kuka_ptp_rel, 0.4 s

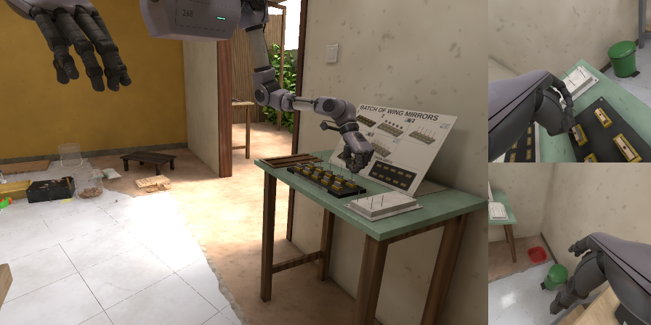R joints -24 96 92 -51 38 142, 454 -448 375, -8 16 -98, 93 37 -1, 96, tips 15 -12 123, 26 105 124, 5 106 125, -16 106 122, -40 102 103. L joints -2 14 91 30 -54 -26, 466 317 63, 2 -1 -100, -93 36 -2, 0, tips 15 -41 108, 21 -52 109, 5 -45 63, -12 -43 56, -28 -40 51. Torso joints 630. Base. Camera 914 -556 384, -72 62 -30, 65 76 1

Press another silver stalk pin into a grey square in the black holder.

L: PTP_REL {A1 -17.42, A2 6.66, A3 13.02, A4 3.65, A5 7.30, A6 4.15}
